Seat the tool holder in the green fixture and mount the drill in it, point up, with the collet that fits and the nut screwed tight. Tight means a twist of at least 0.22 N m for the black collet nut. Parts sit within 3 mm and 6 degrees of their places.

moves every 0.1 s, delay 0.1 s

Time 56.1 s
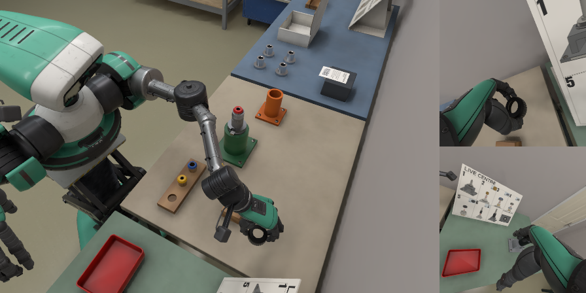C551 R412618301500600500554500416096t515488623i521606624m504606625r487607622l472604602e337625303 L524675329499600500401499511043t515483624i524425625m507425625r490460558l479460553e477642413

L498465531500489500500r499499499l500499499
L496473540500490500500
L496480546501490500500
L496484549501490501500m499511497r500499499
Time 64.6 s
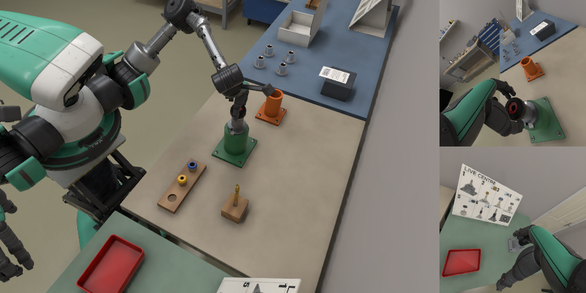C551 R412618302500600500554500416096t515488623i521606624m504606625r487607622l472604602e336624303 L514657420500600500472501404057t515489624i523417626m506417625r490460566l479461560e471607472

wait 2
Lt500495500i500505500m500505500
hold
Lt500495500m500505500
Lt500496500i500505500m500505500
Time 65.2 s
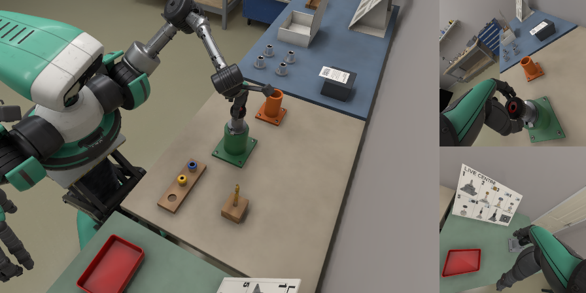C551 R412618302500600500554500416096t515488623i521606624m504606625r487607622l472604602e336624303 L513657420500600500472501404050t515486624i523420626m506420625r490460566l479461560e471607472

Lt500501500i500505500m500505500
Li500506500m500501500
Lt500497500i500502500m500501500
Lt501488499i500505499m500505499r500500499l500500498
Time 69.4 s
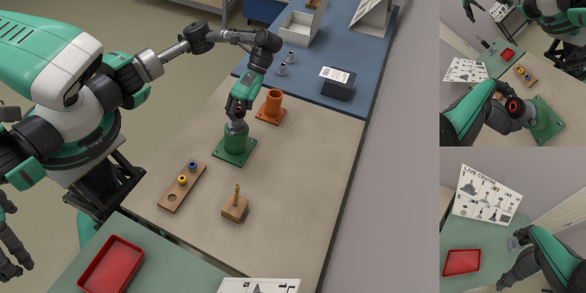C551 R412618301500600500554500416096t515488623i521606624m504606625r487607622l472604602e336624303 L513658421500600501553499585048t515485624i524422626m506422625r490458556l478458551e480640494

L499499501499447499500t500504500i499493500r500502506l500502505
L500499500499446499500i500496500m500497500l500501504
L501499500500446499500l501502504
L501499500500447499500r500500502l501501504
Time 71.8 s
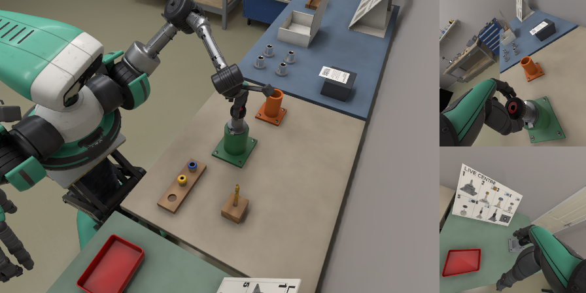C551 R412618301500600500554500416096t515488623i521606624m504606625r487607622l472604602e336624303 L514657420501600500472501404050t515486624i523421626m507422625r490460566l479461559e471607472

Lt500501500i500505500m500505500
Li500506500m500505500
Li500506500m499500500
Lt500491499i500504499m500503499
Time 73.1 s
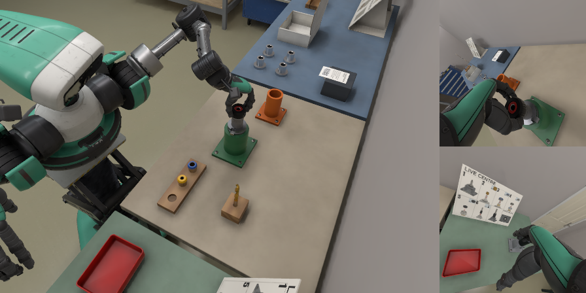C551 R412618302500600500554500416096t515488623i521606624m504606625r487607622l472604602e336624303 L514657420500600500411500455042t516484624i523427626m505427625r490460559l479461554e476626491

L500500501499554500500t499477495m501511497r500499498l500499498
L500500501500554500500
L499500501500554500500
L500500502499554501500r499499499l500499499
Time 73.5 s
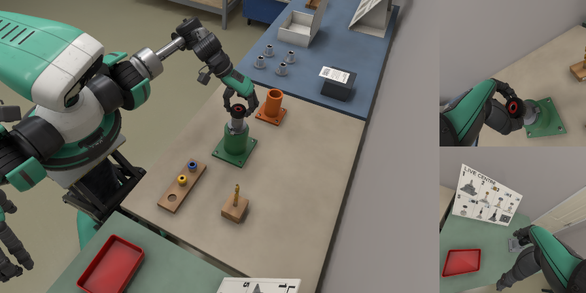C551 R412618302500600500554500416096t515488623i521606624m504606625r487607622l472604602e336624303 L514657420500600501406500534042t516484624i524427625m506427625r490459557l479460552e472643505

L500500502499553502500
L499500502499553501500
L499500502499554501500
L499500502499554502500
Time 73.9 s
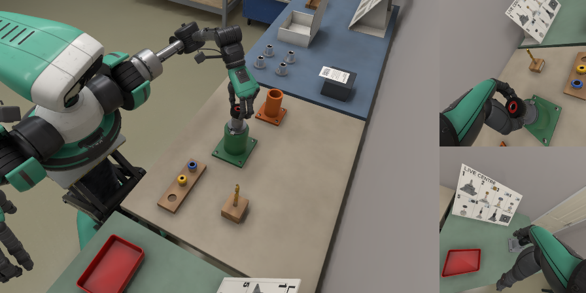C551 R412618301500600500554500416096t515488623i521606624m504606625r487607622l472604602e336624303 L514658420501600501459499591042t516483624i524426626m507426625r490458556l478459551e470648508

L499500501500554502500e516483478
L500500501500554501500
L500500501500554501500e520479465
L500500501500544501500
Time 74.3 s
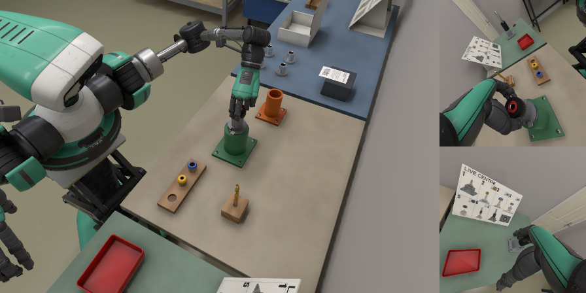C551 R412618302500600500554500416096t515488623i521606624m504606625r487607622l472604602e336624303 L513658421501600500539500592042t515483624i524426626m507425625r490458556l478459551e477642499

L500499501500523501500
hold
hold
hold
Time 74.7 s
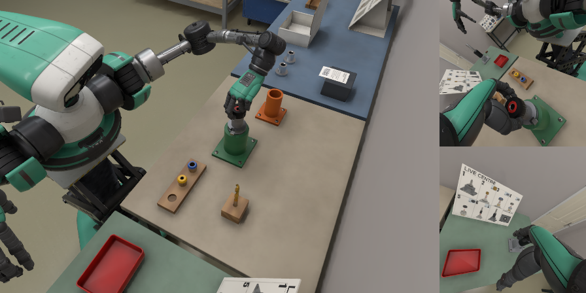C551 R412618301500600500554500416096t515488623i521606624m504606625r487607622l472604602e336624303 L513658421501600499572500569042t515483624i524426626m507425625r490458556l478459551e481639491

Lt500488498i499507499m500507498
L500499500501499501500t500499500i500501500m500501500
L500499500501498501500t500501500i500499500m500499500
L500500500501495500500t500501500i500498500m500498500
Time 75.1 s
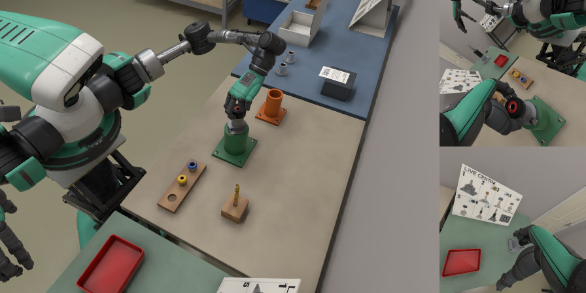C551 R412618302500600500554500416096t515488623i521606624m504606625r487607622l472604602e336624303 L513658421500600500571500570044t515484624i524425626m506425626r490458556l478459551e481638491

L500500501501478500500t500501500i500498500m500498500
L500499501500459500500t500502500i500498500m500498500
L500499501500449499500t500506500i500493500m500494500r500502502l500501502
L500499501500446499500t500504500i500494500m500494500r500502506l501502505
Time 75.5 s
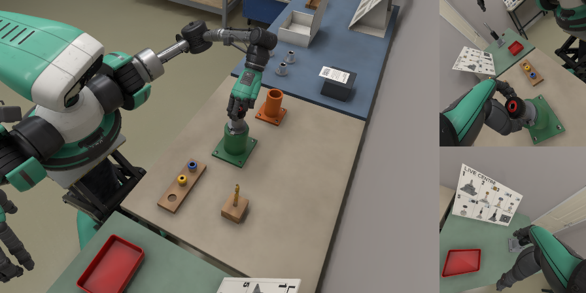C551 R412618301500600500554500416096t515488623i521606624m504606625r487607622l472604602e336624303 L514658421500600501536499593049t515486624i524422626m507422626r490458556l478459551e478642498

L500499500499446500500m500496500l500501504
L500499499499446500500l501502503
L500500499500446499500r500500502l501501504
L500500499500447499500r500500502
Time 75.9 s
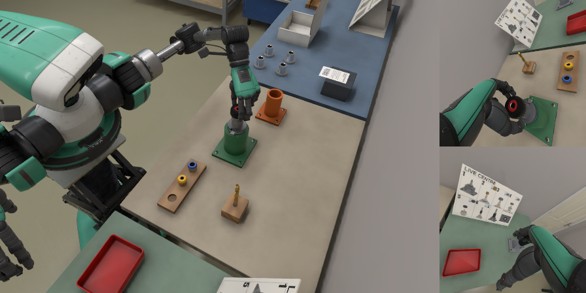C551 R412618302500600500554500416096t515488623i521606624m504606625r487607622l472604602e336624303 L514658421499600500466499594058t515490624i524417626m507417626r490460562l478461555e471649508

L500499500500447499500r500500502l500499503
L500499500501446500500r500500502l500500501e509482487
L500500499501446500500t500499500r500500502l500500501
L500499499501446499500r500500502
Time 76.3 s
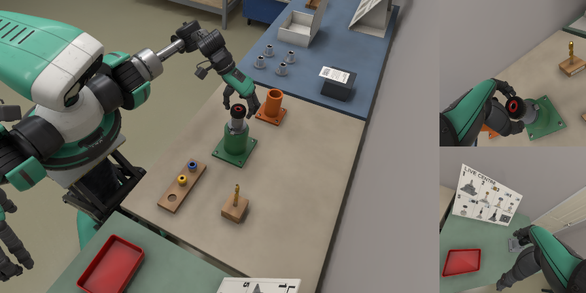C551 R412618302500600500554500416096t515488623i521606624m504606625r487607622l472604602e336624303 L514658421499600499405499531058t515490624i524417626m507417626r490460564l478461559e472646506

L500500499501446500500e517469465
L499500499502447500500e512462462
L499500499502451500500e500451465
L499499500502456500500e490447467
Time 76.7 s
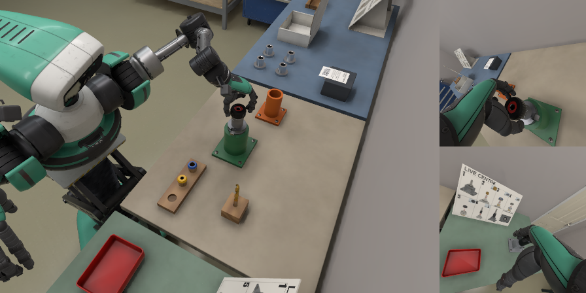C551 R412618302500600500554500416096t515488623i521606624m504606625r487607622l472604602e336624303 L514658420500600499411499454057t515489624i524417626m507417626r490460566l479461560e478633493

L499497502501455500500e485448465
L500498502501450500500e483453458
L500498501501457500500e486465462
L500499500501478500500
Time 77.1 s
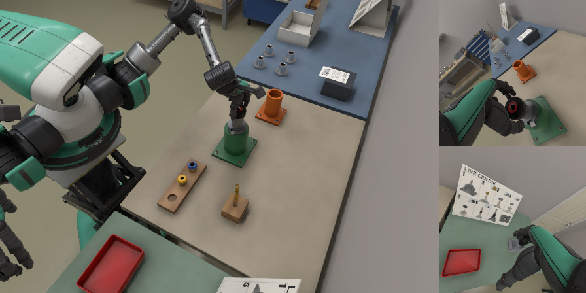C551 R412618302500600500554500416096t515488623i521606624m504606625r487607622l472604602e336624303 L513657421500600500462500408057t515489624i524417626m507417626r490460566l479461560e473611477

hold
L500500501500500500500
hold
Lt500495500i500505500m500505500
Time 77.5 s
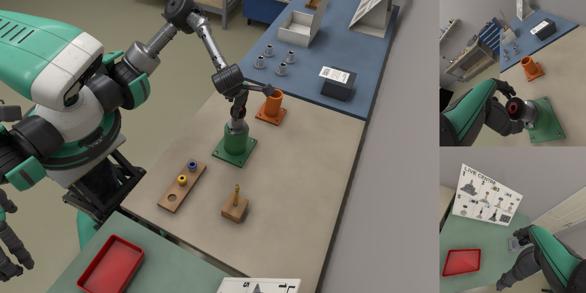C551 R412618302500600500554500416096t515488623i521606624m504606625r487607622l472604602e336624303 L514657421500600500473500404057t515489624i524417626m507417626r490460566l479461560e471607472

hold
L500500500t500495500m500506500
Lt500496500i500506500m500506500
Lt500501500i500506500m500506500
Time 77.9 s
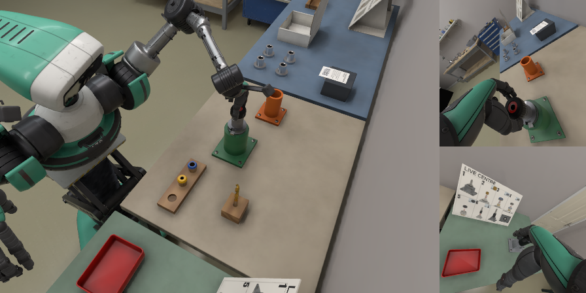C551 R412618301500600500554500416096t515488623i521606624m504606625r487607622l472604602e336624303 L513657420500600500472500404048t515485624i524422626m507422626r490460566l479461560e471607472

Li500506500m500506500
Lt501496499i499502499m500502499
Lt501486498i499505499m500505498r500500498l500499498
Lt502477496i499508498m499508497r500500497l501500497
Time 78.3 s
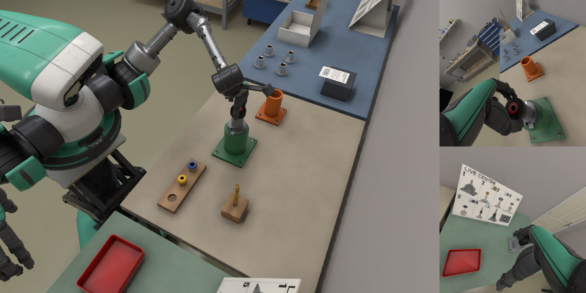C551 R412618302500600500554500416096t515488623i521606624m504606625r487607622l472604602e336624303 L514657421500600500472500404045t515486624i524426626m507426626r490460566l479461560e471607472

Lt502477496i499510498m499510497l501499497
L500500500500510500500t502477496i499512498m500511497r500500497l501499497e502506509
L500501500500532501500m500512497r500500497e509522527
L500501500499548501500l500500498e514538541
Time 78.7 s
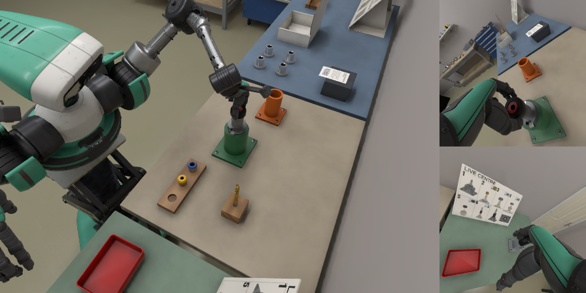C551 R412618301500600500554500416096t515488623i521606624m504606625r487607622l472604602e336624303 L513657420500600500460501408043t515483624i524425625m506425625r490460562l479460556e471608473

L500501500499553500500r500500497l500500498e512546544
L500501500499554500500e507549542
L500501500500555500500r500499497l500499498e501550540
L500501500500555500500
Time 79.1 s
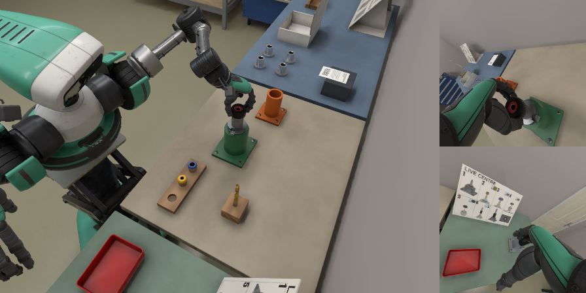C551 R412618302500600500554500416096t515488623i521606624m504606625r487607622l472604602e336624303 L514657421500600500407500464043t515483624i524426626m506426625r490460559l479460553e476626491

L500501500499554500500
L500501501499554501500t500478496m500511497r500499499l500499498
L500501501499554501500
L500501501499554500500
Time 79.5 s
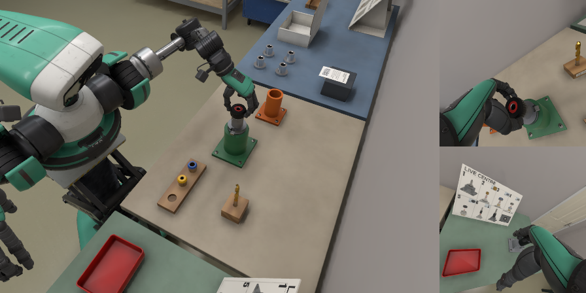C551 R412618302500600500554500416096t515488623i521606624m504606625r487607622l472604602e336624303 L514658421499600501410499543043t516483624i524426626m506426625r490459557l478459551e472643505

L500501501499554500500r500499499
L499501501499554501500
L499501501499554501500
L499501501500554501500
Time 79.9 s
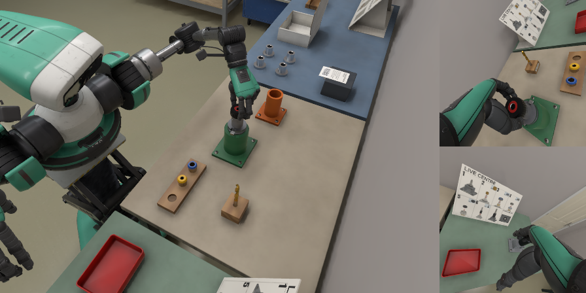C551 R412618301500600500554500416096t515488623i521606624m504606625r487607622l472604602e336624303 L514658421500600500469500595043t516483624i524425626m506426626r490458556l478458551e470648508

L499501501500554501500
L499501501500555501500e518481472
L500501501500555501500
L500500501500544501500
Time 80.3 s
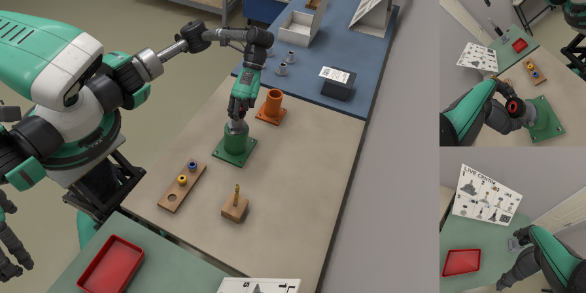C551 R412618302500600500554500416096t515488623i521606624m504606625r487607622l472604602e336624303 L513658421501600500548499588043t515483624i524425626m506425626r490458556l478458551e477642499

L500500500500523501500
hold
Lt499478495r499499500
hold
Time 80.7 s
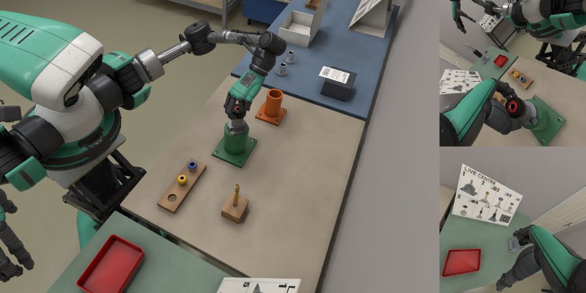C551 R412618302500600500554500416096t515488623i521606624m504606625r487607622l472604602e336624303 L513658421500600500572500569043t515483624i524425626m506426626r490458556l478458551e481639491

Lt500488498i499507499m500507498
L500500501500499500500t501499500i500501500m500501500r501501500
Lt501501500i500499500m500499500
L500500501500499500500t501501500i500498500m500498500
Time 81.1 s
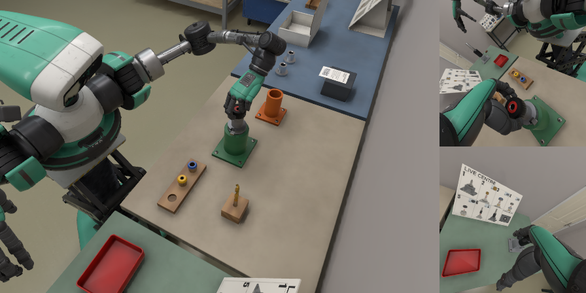C551 R412618302500600500554500416096t515488623i521606624m504606625r487607622l472604602e336624303 L513658421500600500571500570045t514485624i524425626m506425626r490458556l478458551e481639491

L500501500500489500500t501501500i500498500m500498500
L500500500500469500500t500502500i500497500m500498500e487506523
L500499501500454500500t500506500i500493500m500494500r500501502l500501501
L499499501500448500500t500504500i500494500r500501506l501502505
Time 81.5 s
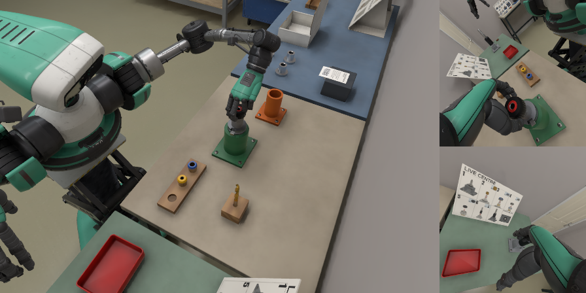C551 R412618301500600500554500416096t515488623i521606624m504606625r487607622l472604602e336624303 L514658421500600501547500588050t515486624i524422626m506422626r491458556l478458551e479640496

L499499500500446499500t500502500i499497500l500502504
L500499500500446499500l500500505
L501499500500447499500r499500502l500501504
L501500500500447499500r499500502l501501504
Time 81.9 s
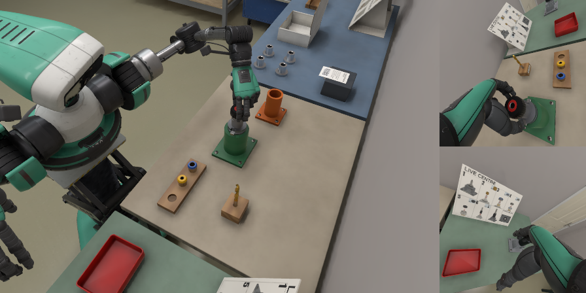C551 R412618302500600500554500416096t515488623i521606624m504606625r487607622l472604602e337624303 L514658421499600501468499595057t515490624i524417626m506417626r491459562l478460556e471648507

L500499499500446499500
L500499499500446500500r500500502
L500500499500446500500r500500502l500500501
L500500500501446499500e514474478
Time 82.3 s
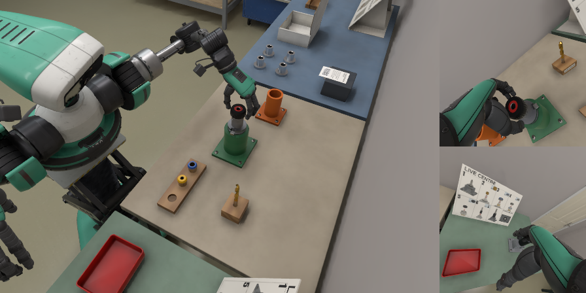C551 R412618302500600500554500416096t515488623i521606624m504606625r487607622l472604602e337624303 L514658421499600499409499542057t515490624i523417626m506417626r490459565l479461559e471647507

L499499500501446499500
L499499499501446500500
L499501498502449501500e509459462
L499500499502454501500e495447466
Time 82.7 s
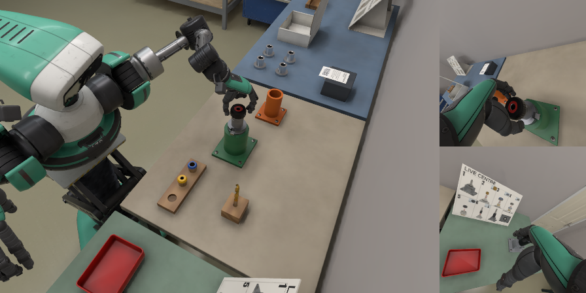C551 R412618302500600500554500416096t515488623i521606624m504606625r487607622l472604602e336624303 L514658420500600498407499464057t515490624i523417626m506417626r490459566l478461560e478636495

L500497502502456500500e486445468
L500498502501453500500e484450462
L500498501501450500500e484456457
L500499501501465499500e489473469
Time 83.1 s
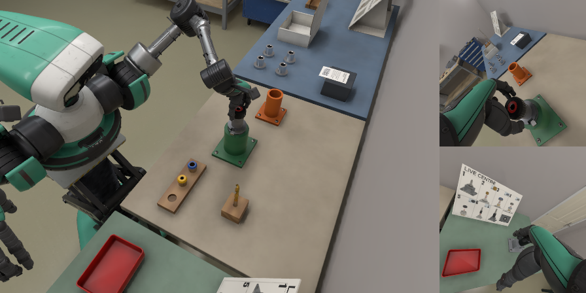C551 R412618302500600500554500416096t515488623i521606624m504606625r487607622l472604602e336624303 L513658420500600499452499412057t515490624i523417626m506417626r490459566l478461560e474614480

L500499500501486499500
hold
hold
Lt500498500i500501500m500502500
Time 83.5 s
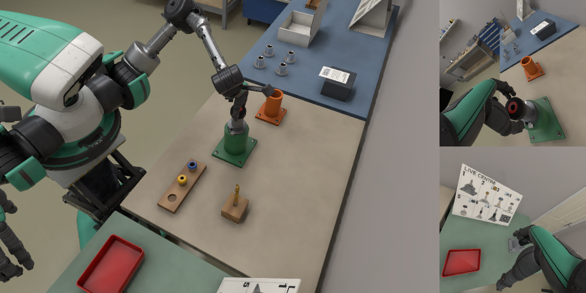C551 R412618302500600500554500416096t515488623i521606624m504606625r487607622l472604602e336624303 L513657421501600500473501404057t515490624i523417626m506417626r490459566l478461560e471607472

Lt500495500i500504500m500506500
hold
Lt500495500i500505500m500506500
Lt500496500i500505500m500506500
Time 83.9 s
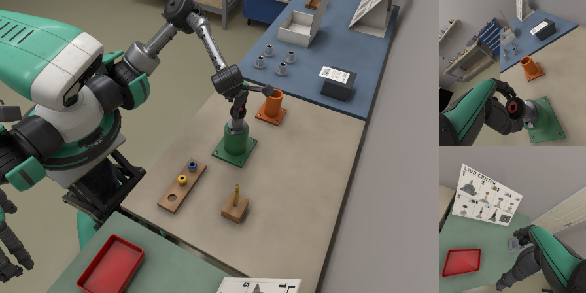C551 R412618302500600500554500416096t515488623i521606624m504606625r487607622l472604602e336624303 L513657420501600500472501404049t515486624i523421626m506422626r490459566l478461560e471607472

Lt500501500i500506500m500506500
Li500506500m500501500
Lt500498500i500502500m500503499
Lt501487499i500504499m500506498r500500499l500500498
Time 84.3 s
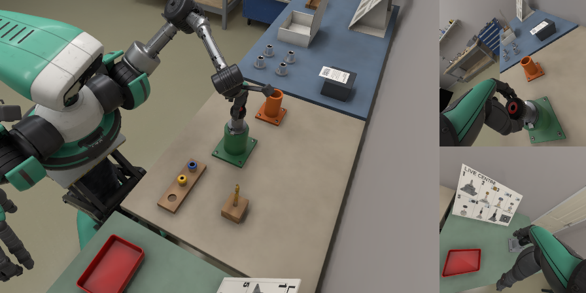C551 R412618302500600500554500416096t515488623i521606624m504606625r487607622l472604602e336624303 L514657421501600500472501404046t515487625i524426626m506425626r490459566l478461560e471607472

Lt501479497i499508498m500510497r500500497l501500497
L500500500500501500500t502476495i499510497m500512496
L500500500500517501500t501478495r500500497l501499497e505511515
L500500500499538501500t501477495i499512498m500513496r500500497e512528532
L500500500499548500500l501499498e514541541
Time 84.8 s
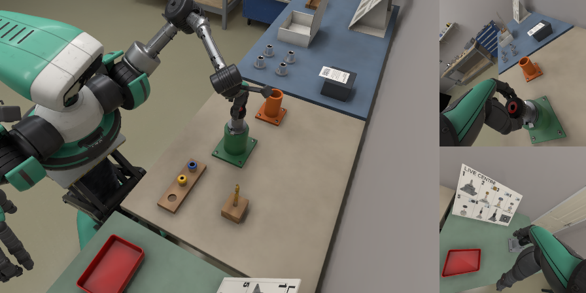C551 R412618301500600500554500416096t515488623i521606624m504606625r487607622l472604602e336624303 L513657420500600501463500407043t516483624i524426625m506425626r490459563l479461556e472609474

L500500500499550500500r500500497l500500498e511546540
L500500500500550500500e504544539
L500501500500550500500r500499497l500500498e499544537
L500501500499550500500
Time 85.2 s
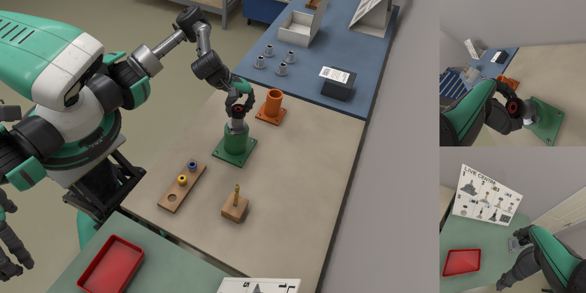C551 R412618302500600500554500416096t515488623i521606624m504606625r487607622l472604602e336624303 L514658421500600500410500457042t516484624i524426626m507426625r490459559l479460554e476627492

L500501501499550501500
L500501501500551501500r500499498l500499499
L499501500500551501500
L499501500499550501500
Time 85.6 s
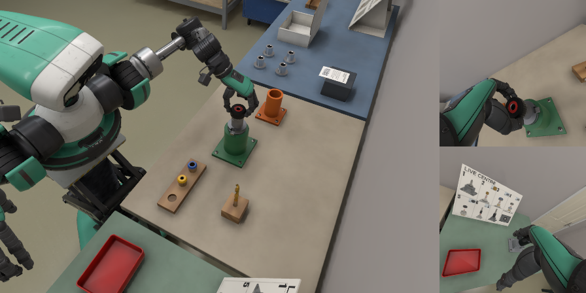C551 R412618302500600500554500416096t515488623i521606624m504606625r487607622l472604602e336624303 L514658421500600501405500531042t516484624i524426626m507426625r490458557l479460552e472643505

L499501501499550501500t499477495r499499499l500499499
L499500501499550501500
L499501501499550501500
L499500501500550501500
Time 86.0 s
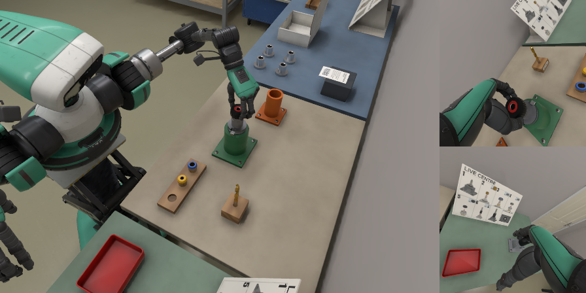C551 R412618301500600500554500416096t515488623i521606624m504606625r487607622l472604602e336624303 L514658420501600501452500588042t516484624i524426626m507426625r490457556l478458551e470649508

L499500501500551502500
L499500501500551502500
L499500501500549501500
L500500501500534501500
